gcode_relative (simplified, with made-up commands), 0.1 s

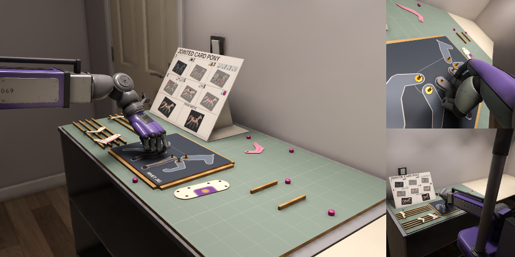R 629 29 20, 5 -1 -100, 45 -89 4, 0, tips 18 33 105, 19 60 105, 7 33 73, -8 28 67, -17 31 59. Base. Camera 326 -933 452, 38 86 -33, 91 -41 0

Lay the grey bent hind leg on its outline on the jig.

G91 G1 X-0.2 Y0.1 Z-0.4 A0.0 B0.0 C0.0 S0.4
M100 (thumb) -0.5 -1.6 2.5
M100 (index) -1.0 5.0 3.0
M100 (ring) 0.0 -1.0 0.0
